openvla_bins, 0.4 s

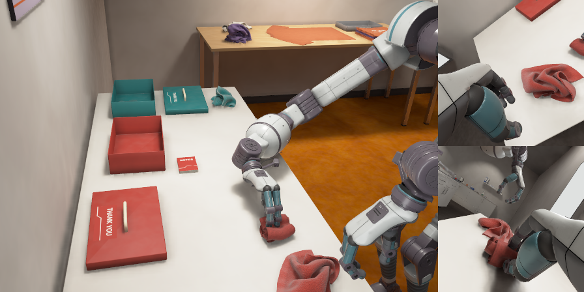R 157 224 1204, 11 98 -15, 17 -17 -97, 12, tips 22 44 152, 30 76 155, 5 77 154. L 326 249 871, 23 84 50, 96 -29 5, 41, tips 22 -27 153, 29 -89 155, 6 -89 154. Base. Camera 789, 2 -88 -47

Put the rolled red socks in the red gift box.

128 117 123 141 131 133 1 128 128 128 128 128 128 128 128 128 128 128 128 128 128 128 87 128 128 128 128 128 128 128 128 128 128 128 128
